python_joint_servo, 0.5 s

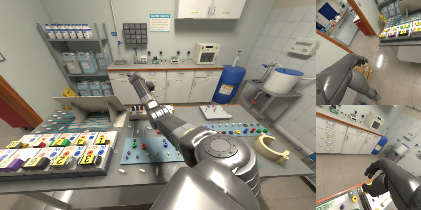R joints 61 21 5 47 -35 -84 70, 611 -570 199, 18 -18 -97, -1 -98 18, 23, tips 15 28 124, 24 66 125, 6 66 125, -10 40 66, -21 39 59. L joints 66 105 -19 100 105 -98 4, 261 523 485, -1 0 -100, -100 0 1, 96, tips 15 12 123, 21 -106 124, 4 -106 125, -13 -107 122, -28 -104 102. Torso joints 384. Base. Head -48 38. Camera 49 -64 640, 53 -59 -61, -75 -67 0
right.servo_j([1.062, 0.359, 0.088, 0.825, -0.615, -1.459, 1.214])
right.gripper.move(0.023)
right.move_thumb(0.015, 0.028, 0.124)
right.move_index(0.024, 0.066, 0.125)
right.move_middle(0.006, 0.066, 0.125)
right.move_ring(-0.010, 0.040, 0.066)
right.move_little(-0.021, 0.039, 0.059)
left.servo_j([1.149, 1.839, -0.340, 1.740, 1.834, -1.707, 0.078])
left.gripper.move(0.096)
left.move_thumb(0.015, 0.012, 0.123)
left.move_index(0.021, -0.106, 0.124)
left.move_middle(0.004, -0.106, 0.125)
left.move_ring(-0.013, -0.107, 0.122)
left.move_little(-0.028, -0.104, 0.102)
torso.move(0.384)
base.move(0.000, 0.000, 0.000)
head.move(-0.841, 0.655)

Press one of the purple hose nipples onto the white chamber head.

right.servo_j([0.996, 0.349, -0.304, 1.096, -0.371, -1.414, 1.273])
right.move_thumb(0.015, 0.027, 0.124)
right.move_ring(-0.010, 0.040, 0.065)
right.move_little(-0.021, 0.039, 0.060)
left.servo_j([1.154, 1.841, -0.347, 1.742, 1.835, -1.704, 0.078])
